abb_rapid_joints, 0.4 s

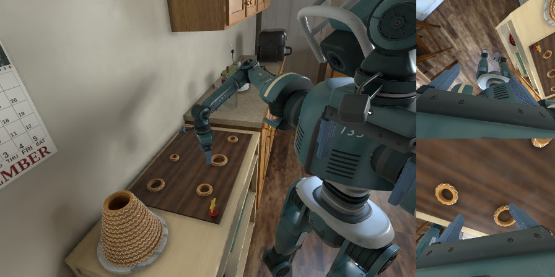R joints 77 109 -99 124 -98 71 24, 245 -470 111, -1 0 -100, -14 -99 0, 100. L joints 152 45 -99 119 -35 100 -104, 245 154 471, 0 0 -100, 0 -100 0, 110. Torso joints 492. Base. Camera 552 310 715, -33 -78 -53, -90 43 -7
T_ROB_R: MoveAbsJ [77.5,108.6,-99.0,123.6,-98.3,71.0,24.4], vmax, fine, tool0;
T_ROB_R: g_MoveTo 100.2;
T_ROB_L: MoveAbsJ [152.2,45.2,-99.0,119.5,-34.5,99.6,-104.2], vmax, fine, tool0;
T_ROB_L: g_MoveTo 110.0;
Set_torso [492.5];
Set_base [0.0,0.0,0.0];

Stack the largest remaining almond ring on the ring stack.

T_ROB_R: MoveAbsJ [73.3,120.1,-107.5,122.3,-100.7,59.0,10.2], vmax, fine, tool0;
T_ROB_L: MoveAbsJ [152.3,45.0,-98.9,118.7,-34.3,100.2,-104.4], vmax, fine, tool0;
Set_torso [488.2];
